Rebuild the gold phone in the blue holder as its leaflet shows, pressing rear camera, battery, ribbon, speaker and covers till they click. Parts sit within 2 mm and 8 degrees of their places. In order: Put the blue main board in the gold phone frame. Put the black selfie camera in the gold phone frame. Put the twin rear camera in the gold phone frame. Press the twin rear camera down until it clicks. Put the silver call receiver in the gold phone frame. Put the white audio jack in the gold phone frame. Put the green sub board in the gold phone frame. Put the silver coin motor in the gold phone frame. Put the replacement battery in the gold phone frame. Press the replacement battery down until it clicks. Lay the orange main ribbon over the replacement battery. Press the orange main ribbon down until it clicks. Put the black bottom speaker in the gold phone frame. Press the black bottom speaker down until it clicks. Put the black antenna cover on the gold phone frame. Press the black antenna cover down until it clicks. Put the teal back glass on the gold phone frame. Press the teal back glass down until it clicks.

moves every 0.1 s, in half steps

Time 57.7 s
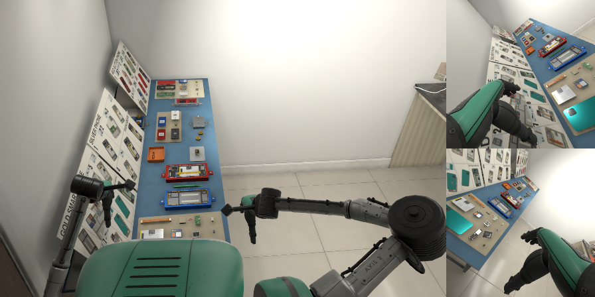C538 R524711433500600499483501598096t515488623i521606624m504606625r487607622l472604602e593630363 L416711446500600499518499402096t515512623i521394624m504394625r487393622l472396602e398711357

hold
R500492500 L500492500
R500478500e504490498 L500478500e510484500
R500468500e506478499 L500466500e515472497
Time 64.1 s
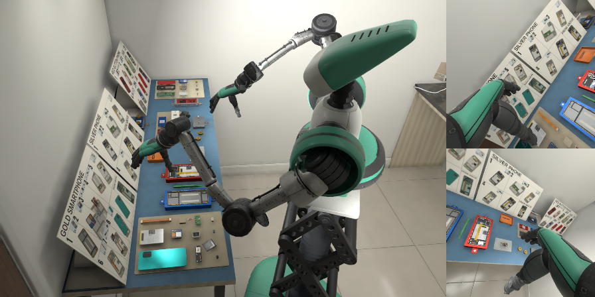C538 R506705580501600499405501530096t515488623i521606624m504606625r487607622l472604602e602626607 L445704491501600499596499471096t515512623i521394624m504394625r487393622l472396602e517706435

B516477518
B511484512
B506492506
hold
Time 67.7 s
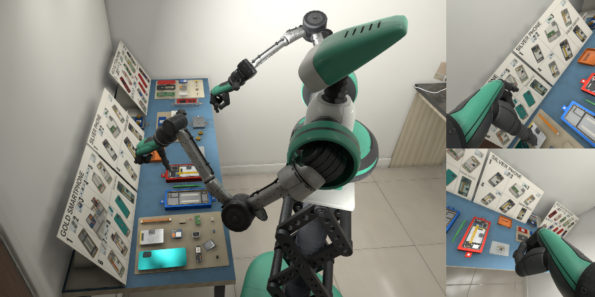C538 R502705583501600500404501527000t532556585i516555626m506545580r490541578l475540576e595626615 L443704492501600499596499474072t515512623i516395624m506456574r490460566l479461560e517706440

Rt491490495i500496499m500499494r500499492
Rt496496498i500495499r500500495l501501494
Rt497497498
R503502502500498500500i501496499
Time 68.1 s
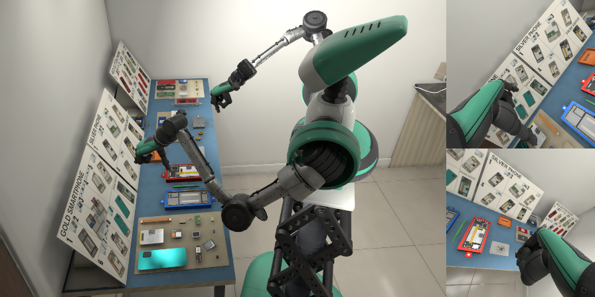C538 R502705583501600500404501527000t521545581i517550625m506544574r490540567l478539560e595626615 L443704492501600499596499474072t515512623i516395624m506456574r490460566l479461560e517706440

R507506508500496500500r500500499
R511510511499494502500e523528513
R515516514497490500500e529544518
R517522513497488500500e535556520
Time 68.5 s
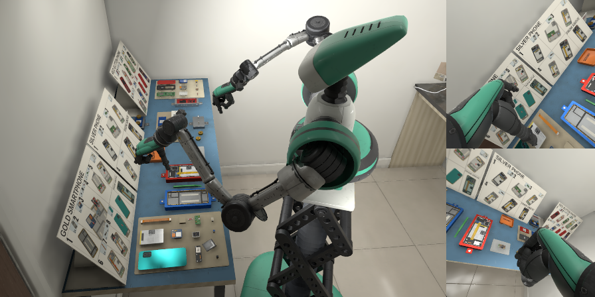C538 R504708585501600499402501521000t521544580i517548625m506544574r490540567l478539559e599631618 L443704492501600499596499474072t515512623i516395624m506456574r490460566l479461560e517706440

R519526512498486503500e539564518
R521532506496482505500e542574514
R521536496496480505500e541586512
R520540487495478506500
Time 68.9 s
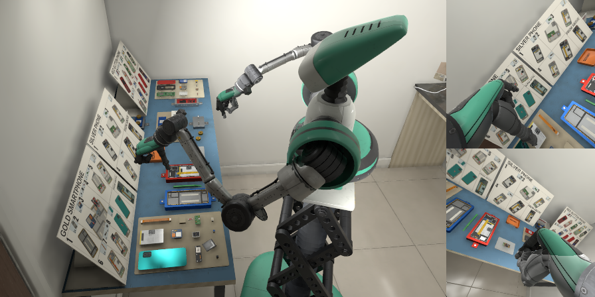C538 R508715585498600496400498507000t521544580i518548625m506544574r490540566l478539559e608648621 L443704492501600499596499473072t515512623i516395624m506456574r490460566l479461560e517706440

R518542476495476509500e544600496
R512540464496472512500e539608489
R505534454495472516500e531614479
R501528443495472519500e526612469
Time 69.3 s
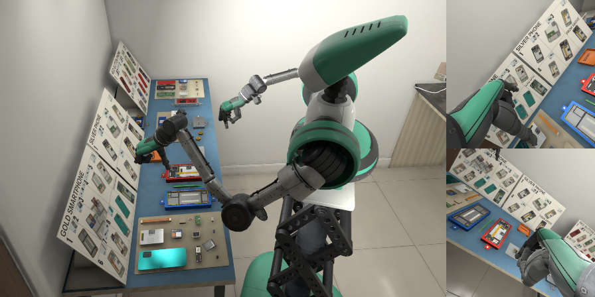C538 R510724577489599490402488487000t521544580i518548625m506544574r490540566l478539559e616670619 L443704492501600499596499474072t515512623i516395624m506456574r490460566l479461560e517706440

R498524438495472519500e519608462
R491514433496474522500e511600456
R488506430497476523500e505590454
R487500432497478523500e501580453
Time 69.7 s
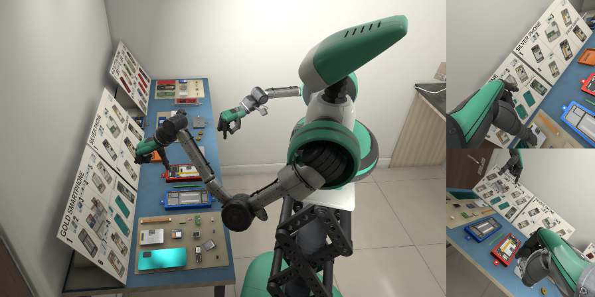C538 R508726561475596485409472469000t521544580i518548625m506544574r490540566l478539559e619692610 L443704492501600499596499474072t515512623i516395624m506456574r490460566l479461560e517706440

R487494435499480522500e497568455
R488490443500484520500e494556458
R490488454499488517500e495544464
R491488465499490514500e495534471
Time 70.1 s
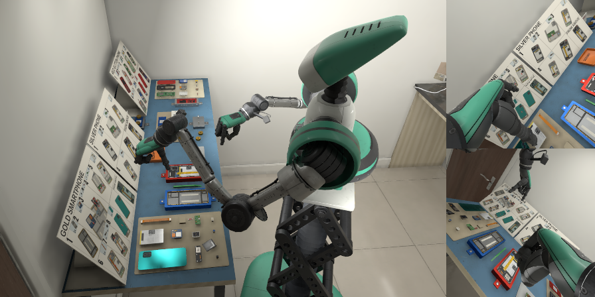C538 R505724551465592481417460460000t521544580i518548625m506544574r490540566l478539559e618705601 L443704492501600499596499474072t515512623i516395624m506456574r490460566l479461560e517706440

R493490477498494509500e497522480
R497496488499498504500e497510490
Re501502498
hold
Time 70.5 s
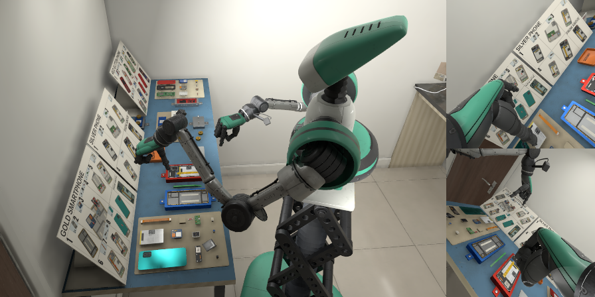C538 R504723547461590480420457458000t521544580i518548625m506544574r490540566l478539559e617708598 L443704492501600499596499474072t515512623i516395624m506456574r490460566l479461560e516706440

hold
R490530500 L499504479496512495500t500498501i500502501
R480562500 L500510457490524490500t500493501i500507501
R471580498 L499512446490528487500t500488501i500512501
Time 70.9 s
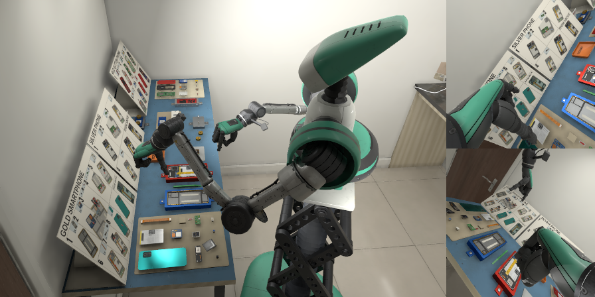C538 R501732547462590480420457458000t521544580i518548625m506544574r490540566l478539559e616709597 L444706486505600494593493463065t515509624i516401626m506456574r490460566l479461560e516705438

R470584497 L499512446490528487500t500486501i500512500
R477568497e486518482 L499514446488528486500
R486546499e490512487 L499514446488530486500i500508490
R494522501e495504494 L500512447488530486500t500499497i500511484
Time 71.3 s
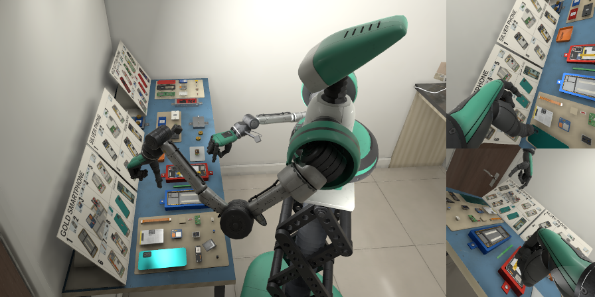C538 R497744547462590480420457458000t521544580i518548625m506544574r490540566l478539559e613713594 L443709475513598485583482447046t515496625i516412624m506456574r490460566l479461560e515702431

R499506502e498502499 L499512449490528487500t500496493i500506489
R500500500 L500512447490528487500t500490486i500503493
L500514447488530486500t501489491i500502500l500500499
L499512449488530486500t500487500i501512495m500500498r500500497l500500498
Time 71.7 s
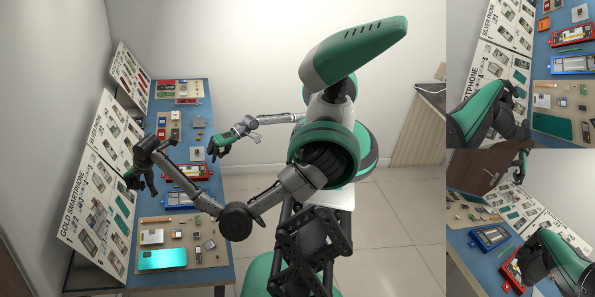C538 R496745547461590480420457458000t521544580i518548625m506544574r490540566l478539559e613713593 L444712462518594472564467431031t516485614i516421611m506456574r490460566l479461560e513699426

R500500500498498499500 L499514449488528486500t499502500i500500498m501500500r499500500l500500499
L500514447490528487500t500501496i500498500m500500501r500500501e494476472
R500498500500500500500 L499512449489528489500t500504493i499494501m500500501r500500501l500500501e494470465
L500512454490526490500e494468465
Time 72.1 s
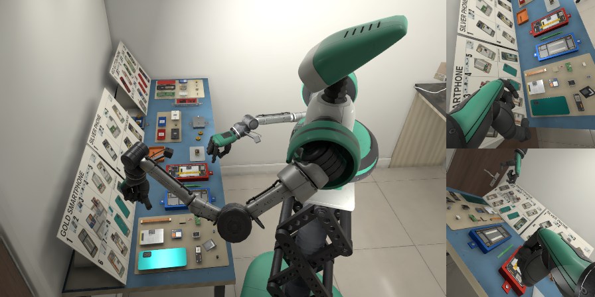C538 R496745547462590479421457458000t521544580i518548625m506544574r490540566l478539559e613713594 L444714452520590462547457423031t516485611i516422610m506456574r490460566l479461559e511693420

L501510463492520491500t500501497i500499499e496474472
L501504478496510495500e497484485
hold
R502500501 L500500500500500500500
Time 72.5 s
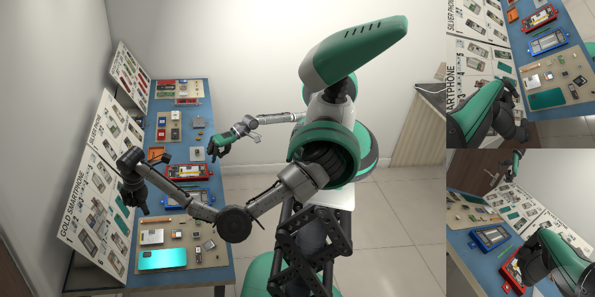C538 R496745547462590479420457458000t521544580i518548625m506544574r490540566l478539559e613713594 L444715446520588457537452420032t516486609i516421609m506456574r490460566l479461559e511690416

hold
hold
hold
R498518499 L507514508502488504500t500499500i500501500
R497536500498498499500 L512528514504478508500t500495499i501505499m500500498r500500499l500500499
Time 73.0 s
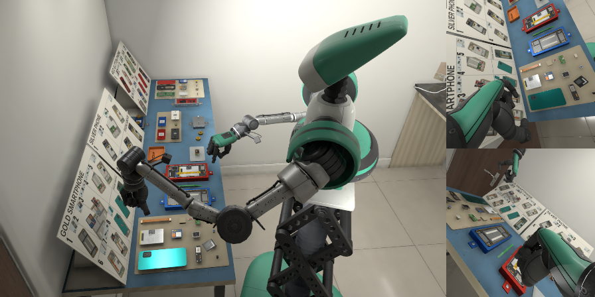C538 R496747547462590479420457458000t521544580i518548625m506544574r490540566l478539559e613713594 L444717447521588458541453422032t516486608i516421609m506456574r490460566l479461559e512691416

R499538502 L517538518507472510500t500498500i500501500m500501500r499500500l501500500
R499530502 L518542519507468513500t500495499i501505499m500500498r500500498l500500499
R500518500 L519544517506466512500t500501499i500499499m500500501r500500501l500500501
L518542519506466512500
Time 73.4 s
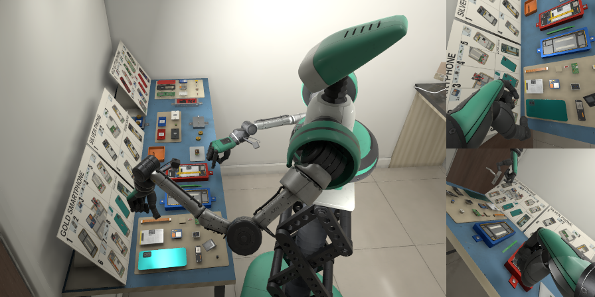C538 R496753547463590478421457457000t521544580i518548625m506544574r490540566l478539559e612713594 L448726451521592467562461432025t516481608i516425608m506457573r490460565l478461559e519699412

L518544519507466513500r500500501
L518544519509466512500
L518544519507466510500i500499500
L518544519506468512500
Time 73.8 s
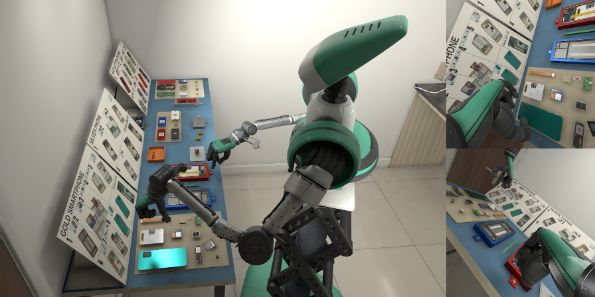C538 R496753547463590478421457457000t521544580i518548625m506544574r490540566l478539559e612713594 L452735456520595477581471448029t516483607i516423607m506457574r490460566l478461560e528707411

L520544520507468513500
L520544520507466513500
L520544520506466512500
L520544520506468512500
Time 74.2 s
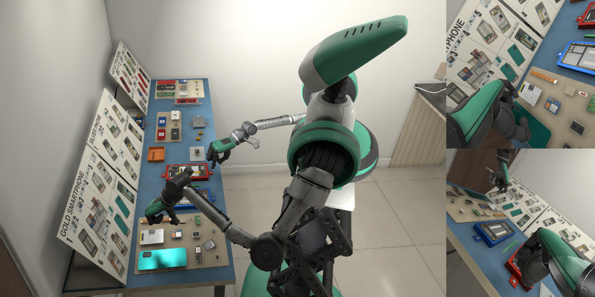C538 R496753547463590478421457457000t521544580i518548625m506544574r490540566l478539559e612713594 L456745460515598487593481470029t516483607i516422607m506457574r490460566l478461560e537713411

L520546520507468513500
L519546517507466513500
L520544520506466512500
L520544520506468512500
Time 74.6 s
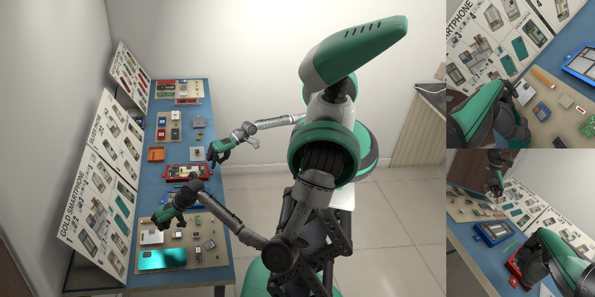C538 R496753547463590478421457457000t521544580i518548625m506544574r490540566l478539559e612713594 L460755465508600495599492493029t516483607i516422607m506457574r490460566l478461560e546719414

L518544519506470512500
L516542515504472511500
L510534510502484507500
L505524504
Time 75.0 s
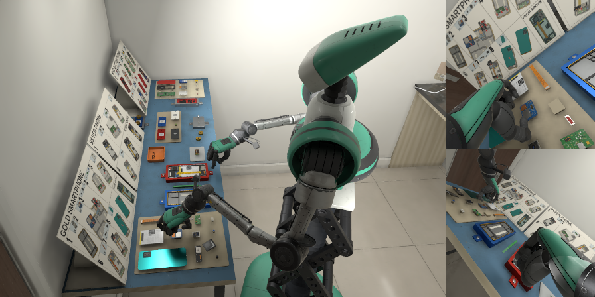C538 R496753547463590478421457457000t521544580i518548625m506544574r490540566l478539559e612713594 L463764468501600499599499512029t516483607i516422607m506457574r490460566l478461560e553724419

L502514501500500500500
hold
hold
hold
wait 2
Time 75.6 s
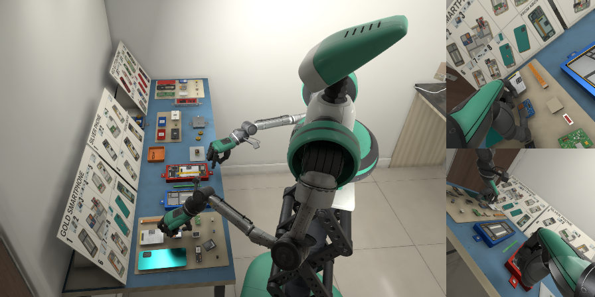C538 R496753547463590478421457457000t521544580i518548625m506544574r490540566l478539559e612713594 L463766469501600499599499512029t516483607i516422607m506457574r490460566l478461560e554724419

L501512498t500498499i500503500
L502524497t500497499i500502500l501500499
L504524498t500495499i500503499m500500497r500500497l501500498
L503516500t500499500i500501500m500500501r500500499l501500500
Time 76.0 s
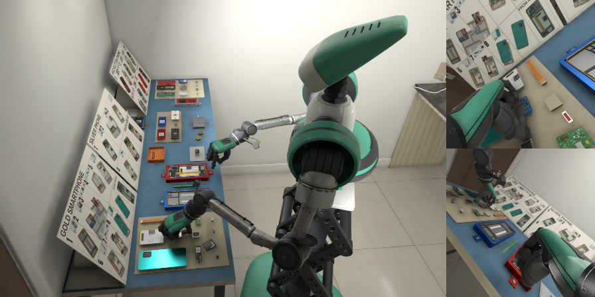C538 R496753547463590478421457457000t521544580i518548625m506544574r490540566l478539559e612713594 L463770468501600499599499512024t516480606i516425607m506457573r490460565l479461558e555724419

L500508500t500498500i500503500m500500499r500500499l500500499
Lt500501501i500500501m500500502r500500502l500500501
Lt500501500r500500501
Lt500499500i500502500
Lt501496500i501505500
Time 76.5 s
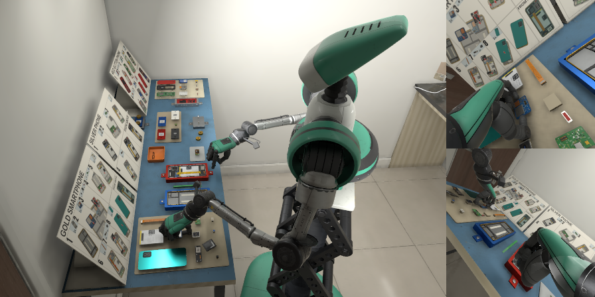C538 R496753547463590478421457457000t521544580i518548625m506544574r490540566l478539559e612713594 L463770468501600499599499512023t516480606i517427608m506457574r490460566l479461559e555724419

hold
Lt501500500i500501500
Lt500498499i500502499m500500498r500500499l500500499
Lt500497499m500500497r500500497l500500498
Lt500496499i500503499m500500497l501500497
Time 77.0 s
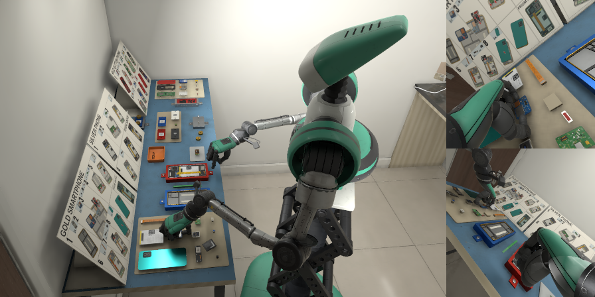C538 R496753547463590478421457457000t521544580i518548625m506544574r490540566l478539559e612713594 L463770468501600499599499512020t516478606i517429607m506457573r490460565l479461558e555724419

Lm500500497r500500497
Lm500500497r500500497l501499497
Lm500500497
Lm500500497r500499498
